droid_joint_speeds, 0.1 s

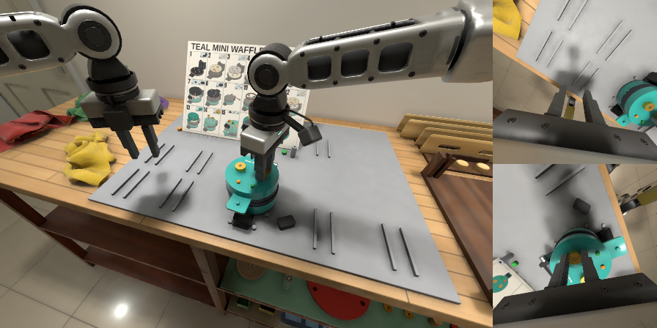R joints 111 17 -109 94 109 -77 13, 432 -32 107, 0 0 -100, -85 53 -1, 24. L joints 109 49 -99 102 103 -93 -120, 441 220 151, 0 0 -100, 14 -99 0, 32. Torso joints 395. Base. Head 1 42. Camera 124 1 405, 74 1 -67, 2 -100 0

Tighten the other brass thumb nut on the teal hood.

[0.21, -0.07, -0.27, 0.00, 0.23, 0.19, 2.04, 0.84, 0.00, 0.00, 0.00, 0.00, 0.00, 0.00, 0.00, 0.71, -0.001, 0.000, 0.000, 0.00, 0.00, 0.00]
